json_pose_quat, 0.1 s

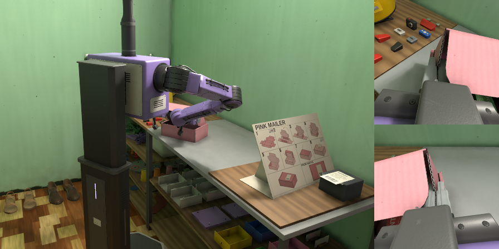R 527 -84 127, 96 0 -29, -1 -100 -3, 6. L 522 126 129, 96 3 -29, 4 -100 3, 6. Base. Camera -1010 -976 649, 81 51 -30, 54 -84 4
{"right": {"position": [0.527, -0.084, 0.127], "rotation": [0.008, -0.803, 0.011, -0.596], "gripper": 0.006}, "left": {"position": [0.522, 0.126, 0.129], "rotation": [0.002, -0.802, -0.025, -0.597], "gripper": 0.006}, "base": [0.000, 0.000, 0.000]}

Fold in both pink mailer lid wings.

{"right": {"rotation": [0.008, -0.803, 0.010, -0.596], "gripper": 0.020}, "left": {"position": [0.522, 0.126, 0.127], "rotation": [0.004, -0.803, -0.024, -0.596], "gripper": 0.000}}
